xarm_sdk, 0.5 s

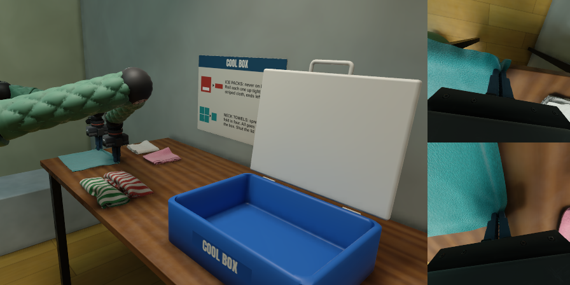R 754 -37 15, 0 0 -100, 98 -20 0, 4. L 800 190 15, 1 -1 -100, 98 -20 1, 4. Camera -76 -1317 525, 74 61 -27, 64 -77 3
right.set_servo_cartesian([754.0, -36.9, 15.0, 179.9, -0.1, 78.7])
right.set_gripper_position(33)
left.set_servo_cartesian([799.6, 190.1, 14.7, 179.6, 0.5, 78.5])
left.set_gripper_position(29)

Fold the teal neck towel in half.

right.set_servo_cartesian([751.7, -36.8, 19.0, 180.0, 0.1, 78.8])
right.set_gripper_position(48)
left.set_servo_cartesian([797.6, 190.9, 19.1, 180.2, 0.1, 78.5])
left.set_gripper_position(0)
